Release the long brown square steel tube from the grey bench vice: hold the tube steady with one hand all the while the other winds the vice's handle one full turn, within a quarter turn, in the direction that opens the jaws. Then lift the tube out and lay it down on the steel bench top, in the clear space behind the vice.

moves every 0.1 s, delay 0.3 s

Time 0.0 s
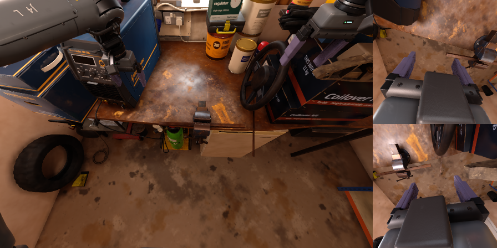C562 R588563336500600500600500497094e570506263 L443597349500600500600500497094e421521277

hold
B497501505
B490503518
B482505535
B474507549
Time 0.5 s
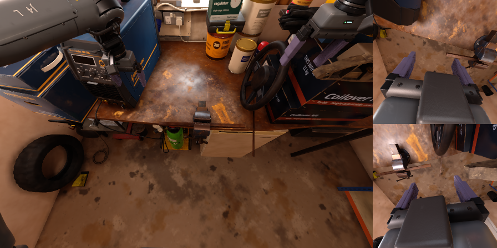C562 R588563336500600500600500497094e570506263 L443597349500600500600500497094e421521276

B468508559
B465508564
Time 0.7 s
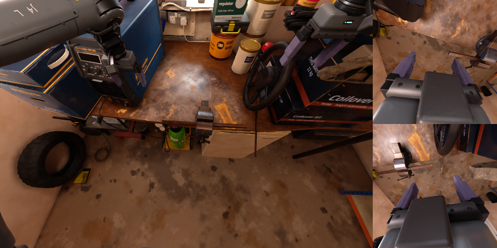C562 R588563336500600500600500497094e570506263 L443597349500600500600500497094e421521277

B466508563
B470507556
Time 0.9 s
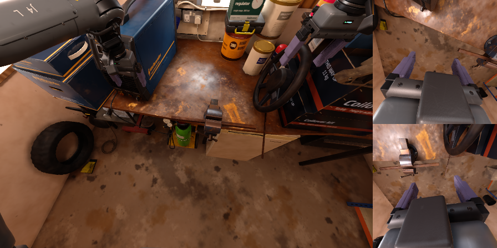C562 R588563336500600500600500497094e570506263 L443597349500600500600500497094e421521277

B476506544
B484504530
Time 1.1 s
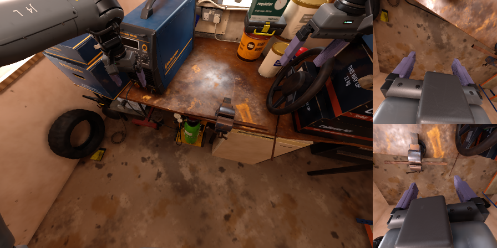C562 R588563336500600500600500497094e570506263 L443597349500600500600500497094e420521277

B494501513
hold
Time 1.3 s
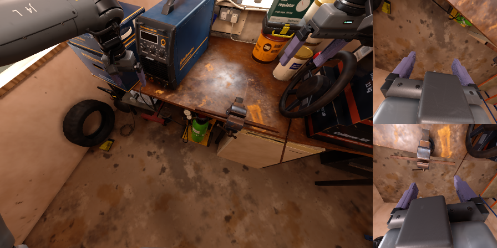C563 R588563336500600500600500497094e570506263 L443597349500600500600500497094e420521277

hold
hold
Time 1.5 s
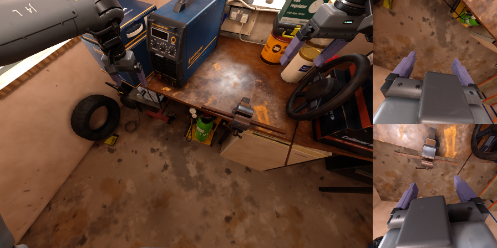C563 R588563336500600500600500497094e570506263 L443597349500600500600500497094e420521277

hold
hold
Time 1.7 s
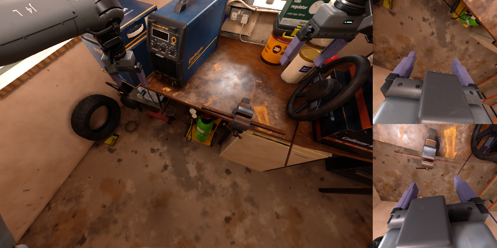C562 R588563336500600500600500497094e570506263 L443597349500600500600500497094e421521277

R499505500500505500461 L504502499501501500460
R499511500500510500500e485496497 L508504498502502499460
R498516499500513500500e482494496 L515507495505503498460
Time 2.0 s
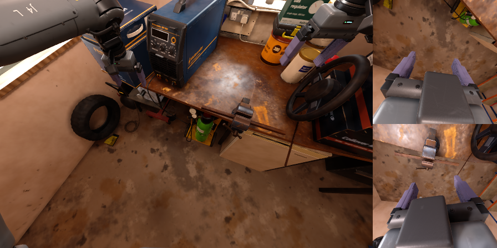C562 R588563336500600500600500497094e570506263 L443597349500600500600500497094e421521277

R498518498500516500500e482497498 L524509493507504497500
R498520499500517500500e482501501 L531512491509506497460
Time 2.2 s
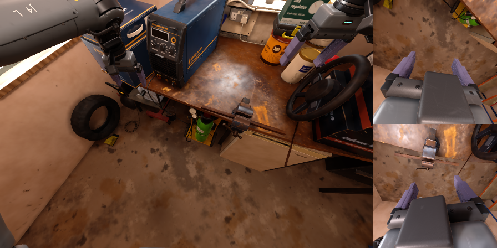C562 R588565336500600500600500492094e567505262 L445598349500600501600500496094e419521276

R499520499500517499500e484502502 L536514490510507496460
R498520499500517499500 L538515489511507495460
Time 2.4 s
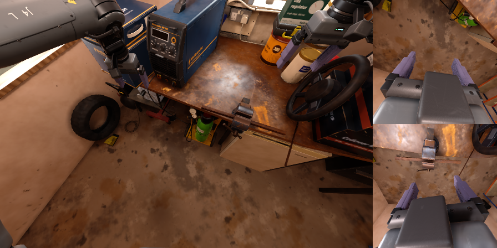C562 R587568336500600500598500481080e563505262 L449600347502600506600498493084e415522275

R498519499500517500500 L538515489511508495460
R498519499500517500500 L538515489511508496466
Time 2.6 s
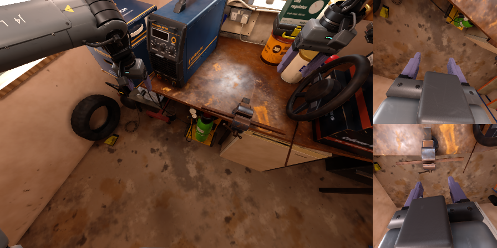C562 R587573336500600500595500468055e559505262 L456603345505599513599497488055e411523274

R498520499500517500500e486507506 L539515489511507496500e499505503
R497520499501517500500 L539515489511507495500e502505504
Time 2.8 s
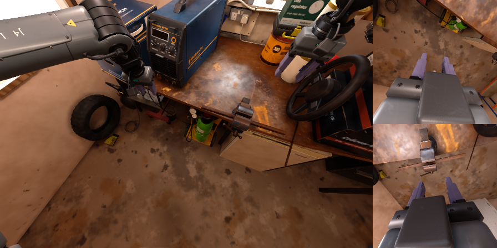C562 R586577335500600500590500456055e557506263 L465606343509597521598494482026e408524274

R497519499500517500500 L538514489511508495500e504507505
R498519499500517500500 L538515488511508496500e507508507
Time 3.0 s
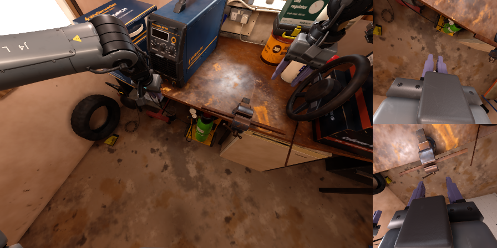C562 R586582335500600500583500444055e554507264 L473609340513595528597494476000e408526275

R498520499500517500500e491507505 L539515488511508496500e511509509
R498520499500517500500 L539514489511508495500e513509510
